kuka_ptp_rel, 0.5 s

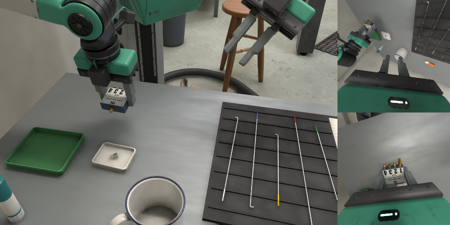R joints -29 106 23 126 -71 75 -87, 403 -374 77, -12 17 -98, 82 58 0, 54. L joints 85 3 -70 75 -78 68 5, 588 -222 208, -12 -70 -70, 87 26 -42, 24. Torso joints 568. Camera 881 -590 447, -62 46 -63, 61 80 -2

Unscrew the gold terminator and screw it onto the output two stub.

R: PTP_REL {A1 -1.63, A2 0.72, A3 1.81, A4 -9.24, A5 11.61, A6 -2.59, A7 6.75}
R: GRIP(44.2)
L: PTP_REL {A1 -4.62, A2 -2.95, A3 1.22, A4 -0.66, A5 -0.85, A6 -7.91, A7 -1.47}
